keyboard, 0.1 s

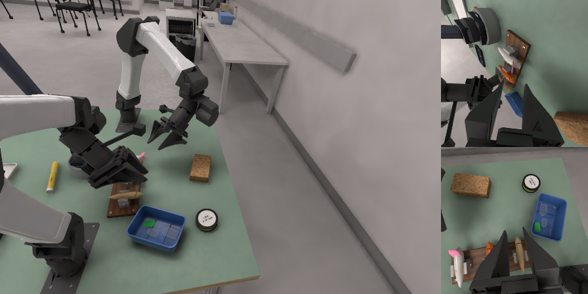R -156 455 397, 59 81 -4, 20 -19 -96, 32. L -162 476 551, -50 64 -58, 72 68 13, 40. Camera 567, 7 64 76, 99 -11 0

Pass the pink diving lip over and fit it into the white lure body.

L> d9 r11 w8 k1 l2
